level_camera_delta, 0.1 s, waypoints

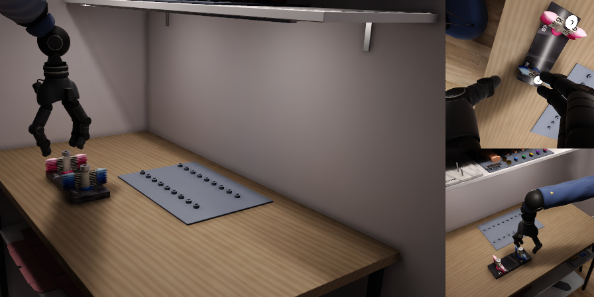R -407 378 1243, 1 100 1, 57 -1 82, 71, tips 0 -47 175, 15 47 177, -15 46 177. Base. Camera 534, 1 29 96, 100 -3 0

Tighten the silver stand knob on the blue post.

R488491491499493501501t500500500i500500500m500501500 B500500500
